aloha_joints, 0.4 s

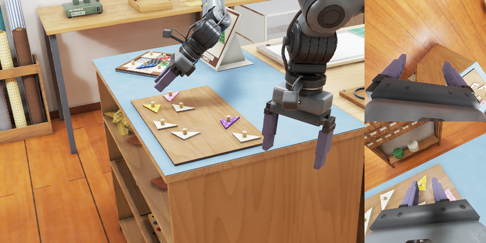R joints 34 44 -100 97 36 -63 -100, 450 -244 80, 69 -21 -69, -29 -96 0, 36. L joints 16 73 -35 102 -67 -21 -42, 387 455 180, 13 -2 -99, 55 -83 9, 94. Torso joints 665. Base. Camera 815 1188 653, -26 -86 -43, -95 32 -7
[0.272, 1.266, -0.619, 1.777, -1.165, -0.366, -0.733, 1.00, 0.595, 0.770, -1.737, 1.695, 0.630, -1.096, -1.750, 0.39, 0.665, 0.000, 0.000, 0.000]

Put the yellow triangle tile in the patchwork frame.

[0.271, 1.266, -0.619, 1.777, -1.165, -0.366, -0.733, 1.00, 0.608, 0.701, -1.746, 1.659, 0.660, -1.145, -1.765, 0.39, 0.665, 0.000, 0.000, 0.000]
